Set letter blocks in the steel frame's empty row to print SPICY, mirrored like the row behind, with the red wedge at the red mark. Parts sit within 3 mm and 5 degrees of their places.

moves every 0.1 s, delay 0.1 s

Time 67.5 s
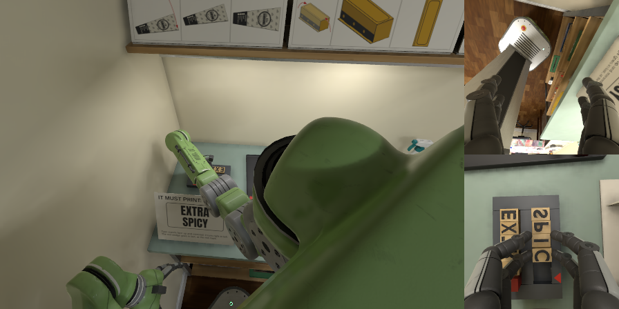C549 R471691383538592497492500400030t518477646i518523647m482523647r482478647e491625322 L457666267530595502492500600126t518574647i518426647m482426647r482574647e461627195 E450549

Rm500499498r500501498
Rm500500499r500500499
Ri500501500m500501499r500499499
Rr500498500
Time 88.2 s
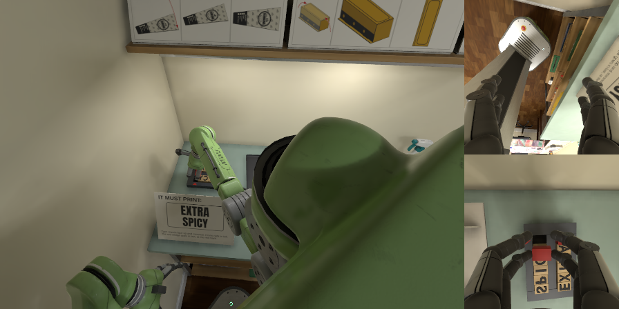C549 R453681384472595512508490599028t518478647i518522647m482523647r482477647e505621308 L457666267530595502492500600126t518574647i518426647m482426647r482574647e461627195 E450549

R498505499m500494499r500506499
R501502499r500506498
Rr500507498
Rm500494498
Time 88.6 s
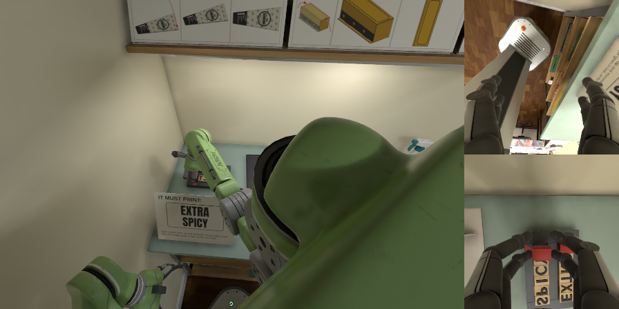C549 R451683384472595512508489599028t518478647i518522647m482523647r482477647e505622308 L457666267530595502492500600126t518574647i518426647m482426647r482574647e461627195 E450549

Rm500493498
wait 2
R500501499500499499500m500493498r500507498
R500503499500498498500
R500505499
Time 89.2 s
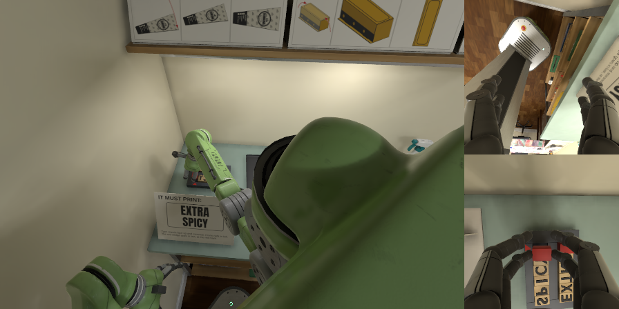C549 R451684384472595512507489599028t518478647i518522647m482523647r482477647e505622309 L457666267530595502492500600126t518574647i518426647m482426647r482574647e461627195 E450549

R500506499m500492498
R500505499
R500503498r500508498
R500502497
